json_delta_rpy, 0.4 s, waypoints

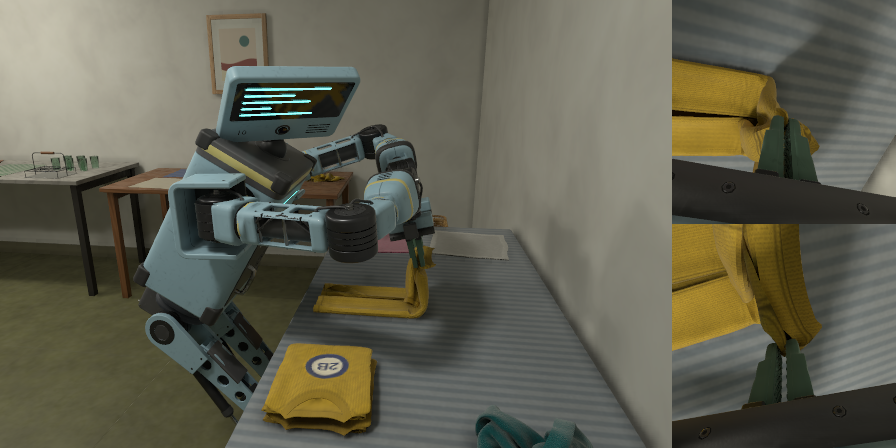R 524 -72 942, 24 0 -97, 97 0 24, 7. L 523 78 942, 24 0 -97, 97 0 24, 4. Base. Camera 499 -1233 1388, -15 95 -29, 99 16 -1

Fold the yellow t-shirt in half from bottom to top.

{"right": {"position": {"x": -3.5, "y": 0.4, "z": 2.1}, "rotation": {"roll": 0.0, "pitch": -0.3, "yaw": 0.0}, "grip": 0.07}, "left": {"position": {"x": -3.4, "y": 0.3, "z": 2.1}, "rotation": {"roll": -0.3, "pitch": -0.6, "yaw": 0.0}, "grip": 0.01}, "base": {"forward": -87.0, "left": 0.7, "turn_left": 0.0}}
